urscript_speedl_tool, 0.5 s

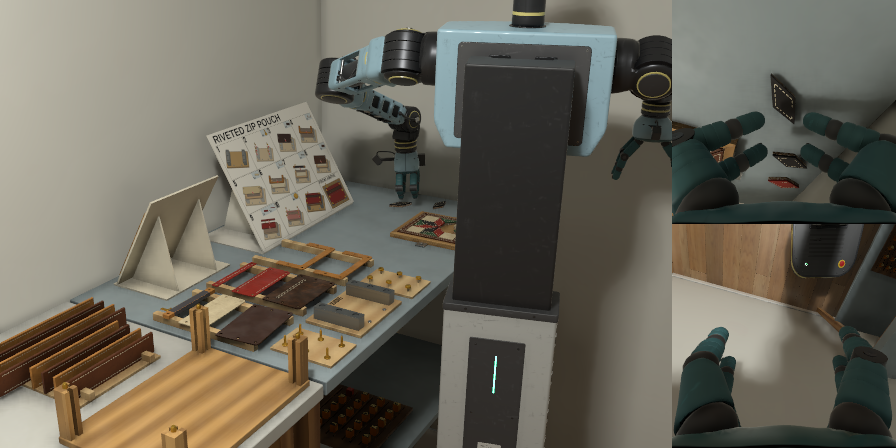R 695 544 1753, 0 100 0, -96 0 27, 112, tips 19 -66 131, 19 66 131, -19 66 131, -19 -66 131. L 196 717 2089, 9 100 -2, 16 0 99, 33, tips 19 24 109, 19 -25 109, -19 -24 109, -19 25 109. Base. Camera 739, 0 35 94, 100 0 0

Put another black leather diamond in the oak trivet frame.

speedl(in_tool([0.000, 0.000, 0.000, 0.00, 0.00, 0.00]), a=5) # right
rq_move(0) # right
set_thumb([0.000, 0.000, 0.000]) # right
set_index([0.000, 0.000, 0.000]) # right
set_middle([0.000, 0.000, 0.000]) # right
set_ring([0.000, 0.000, 0.000]) # right
speedl(in_tool([0.005, 0.000, 0.019, 0.00, -0.01, -0.03]), a=5) # left
rq_move(196) # left
set_thumb([0.000, -0.004, -0.003]) # left
set_index([0.000, 0.008, -0.004]) # left
set_middle([0.000, 0.007, -0.003]) # left
set_ring([0.000, -0.006, -0.003]) # left
set_base([0.000, 0.000, 0.000])
